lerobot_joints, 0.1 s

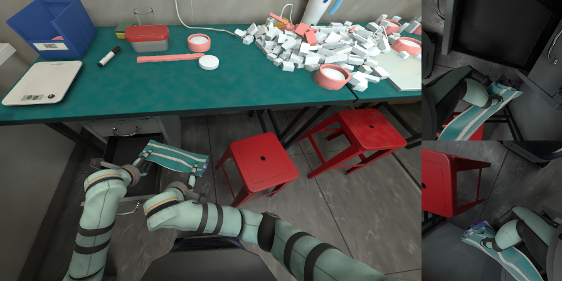R joints 50 -2 -59 102 37 -151 -37, 466 31 606, 92 -33 -21, -20 7 -98, 5, tips 12 23 105, 19 40 105, 3 41 106. L joints 16 14 -3 131 44 -93 -155, 529 199 605, 92 -33 -21, 20 -7 98, 5, tips 15 -27 105, 19 -44 105, 8 -44 106. Torso joints 46. Base. Head -3 34. Camera 302 -3 1096, 50 -4 -87, -5 -100 2
{"right_j1.pos": 49.6, "right_j2.pos": -1.7, "right_j3.pos": -59.2, "right_j4.pos": 101.9, "right_j5.pos": 37.0, "right_j6.pos": -151.2, "right_j7.pos": -37.0, "right_grip.pos": 6, "right_thumb_x.pos": 11.7, "right_thumb_y.pos": 23.0, "right_thumb_z.pos": 104.9, "right_index_x.pos": 18.5, "right_index_y.pos": 40.2, "right_index_z.pos": 104.9, "right_middle_x.pos": 3.2, "right_middle_y.pos": 41.0, "right_middle_z.pos": 106.5, "left_j1.pos": 16.4, "left_j2.pos": 14.5, "left_j3.pos": -2.7, "left_j4.pos": 130.7, "left_j5.pos": 44.0, "left_j6.pos": -93.4, "left_j7.pos": -154.9, "left_grip.pos": 6, "left_thumb_x.pos": 14.5, "left_thumb_y.pos": -26.9, "left_thumb_z.pos": 105.1, "left_index_x.pos": 19.4, "left_index_y.pos": -44.4, "left_index_z.pos": 104.9, "left_middle_x.pos": 7.5, "left_middle_y.pos": -44.0, "left_middle_z.pos": 106.4, "t1.pos": 46.1, "forward.pos": 0.0, "left.pos": 0.0, "turn_left.pos": 0.0, "pan.pos": -2.9, "tilt.pos": 34.4}

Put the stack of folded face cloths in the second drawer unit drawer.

{"right_j1.pos": 49.6, "right_j2.pos": -1.7, "right_j3.pos": -59.2, "right_j4.pos": 101.9, "right_j5.pos": 37.0, "right_j6.pos": -151.2, "right_j7.pos": -37.0, "right_grip.pos": 0, "right_thumb_x.pos": 15.0, "right_thumb_y.pos": 52.4, "right_thumb_z.pos": 93.9, "right_index_x.pos": 15.7, "right_index_y.pos": 23.0, "right_index_z.pos": 95.8, "right_middle_x.pos": 4.9, "right_middle_y.pos": 29.4, "right_middle_z.pos": 100.2, "left_j1.pos": 16.4, "left_j2.pos": 14.5, "left_j3.pos": -2.7, "left_j4.pos": 130.6, "left_j5.pos": 44.0, "left_j6.pos": -93.3, "left_j7.pos": -154.9, "left_grip.pos": 0, "left_thumb_x.pos": 15.2, "left_thumb_y.pos": -53.8, "left_thumb_z.pos": 93.7, "left_index_x.pos": 16.4, "left_index_y.pos": -30.4, "left_index_z.pos": 98.1, "left_middle_x.pos": 4.4, "left_middle_y.pos": -32.8, "left_middle_z.pos": 100.4, "t1.pos": 46.2, "forward.pos": 7.2, "left.pos": 1.8, "turn_left.pos": 1.5, "pan.pos": -3.0, "tilt.pos": 34.3}
